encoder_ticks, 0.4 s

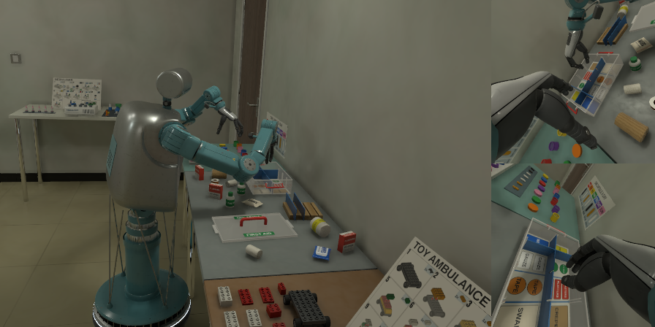R joints 75 14 -42 84 56 -83 -4, 613 -34 922, 2 3 -100, 62 78 4, 17, tips 15 30 125, 22 63 125, 4 63 125. L joints 85 46 -42 125 76 -95 33, 475 159 1018, 0 -1 -100, -82 58 -1, 96, tips 15 12 123, 21 -106 124, 4 -106 125. Torso joints 201. Base. Camera -259 -1683 1482, 40 87 -30, 92 -40 7
2905,2207,1570,3008,2682,1099,2007,17,15,30,125,22,63,125,4,63,125,3011,2574,1568,3473,2913,968,2425,96,15,12,123,21,-106,124,4,-106,125,201,0,0,2048

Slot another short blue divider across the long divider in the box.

2843,2314,1608,3124,2603,1073,2168,17,15,30,125,21,63,125,4,63,125,3011,2574,1568,3473,2914,968,2425,96,15,12,123,21,-106,124,4,-106,125,201,0,0,2048
